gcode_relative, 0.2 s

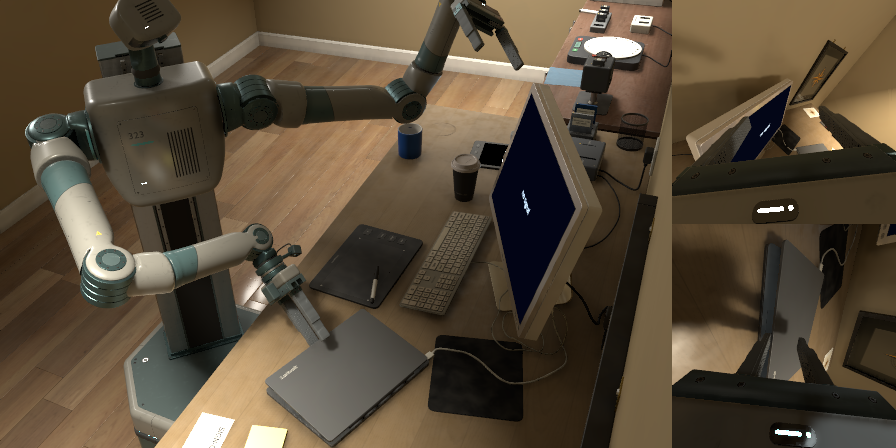R 562 221 64, 69 31 -65, 59 28 76, 50. L 331 770 543, 94 -11 -34, 10 -84 53, 128. Camera 1663 -55 1199, -77 24 -59, 33 94 -6

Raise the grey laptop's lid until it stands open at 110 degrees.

T1 G91 G1 X3.8 Y1.6 Z-3.7 A0.0 B0.0 C0.0 S49.7
